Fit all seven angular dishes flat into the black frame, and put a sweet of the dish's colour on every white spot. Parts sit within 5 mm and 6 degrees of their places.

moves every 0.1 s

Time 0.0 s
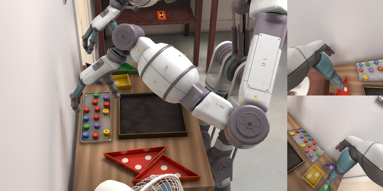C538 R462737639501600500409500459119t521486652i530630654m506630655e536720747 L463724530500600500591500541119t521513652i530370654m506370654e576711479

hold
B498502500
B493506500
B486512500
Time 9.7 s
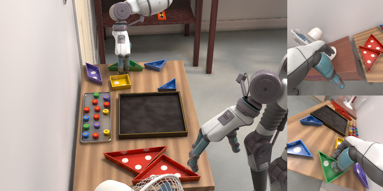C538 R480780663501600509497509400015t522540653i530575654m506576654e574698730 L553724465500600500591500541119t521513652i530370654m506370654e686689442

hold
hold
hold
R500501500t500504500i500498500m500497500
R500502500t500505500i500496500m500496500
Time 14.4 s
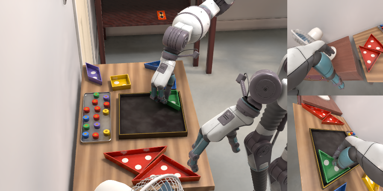C538 R524776598508600506435510425000t521550653i529568654m505568654e589723716 L553724465500600500591500541119t521513652i530370654m506370654e686689442

hold
hold
R500500500
hold
hold
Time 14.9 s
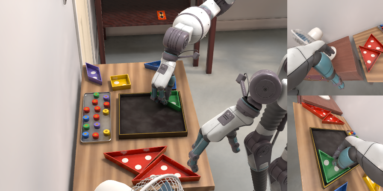C538 R524777599508600506435510425000t521550653i529568654m505568654e589723716 L553724465500600500591500541119t521513652i530370654m506370654e686689442

R500500500t502516494i500489495m501494497
R500501500t501506498i500496499m500498499
Rt500499500i500501500m500501500
hold
Ri500501500m500501500
R500499500t500499500i500501500m500501500
R500493500t500497500i500503500m500503500
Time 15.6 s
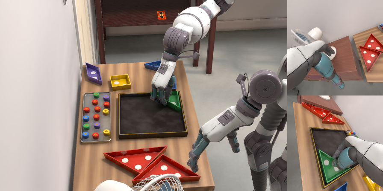C538 R524777599508599506435510425003t521547653i529570654m505570654e589723716 L553724465500600500591500541119t521513652i530370654m506370654e686689442

R500486500t500493500i500507500m500506500
R500480501
R499478504i501502500
R497482513500499500500i501500500
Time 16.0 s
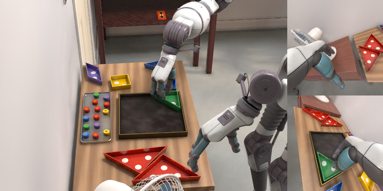C538 R524769600507600506435509425014t521541653i530576654m505576654e587721718 L553724465500600500591500541119t521513652i530370654m506370654e686689442

R495489525500498500500e501481522
R494494540500496500500e505470534
R492496550500495500500t500499500
R490498557499494500500
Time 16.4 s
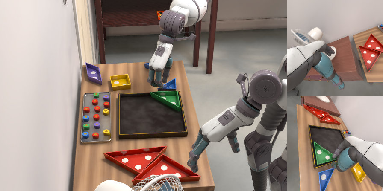C538 R521766617506600507440509421015t521541653i530576654m505576654e589709731 L553724465500600500591500541119t521513652i530370654m506370654e686689442

R489500560499493500500
R489501561499492501500
R490500560500491501500
R491501556500492500500e496433527
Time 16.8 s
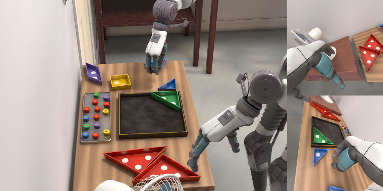C538 R517766643504600506450507414015t521540653i530576654m505576654e590681749 L553724465500600500591500541119t521513652i530370654m506370654e686689442

R491502551500494500500
R492505546500495500500
R493507541500496500500
R495510531
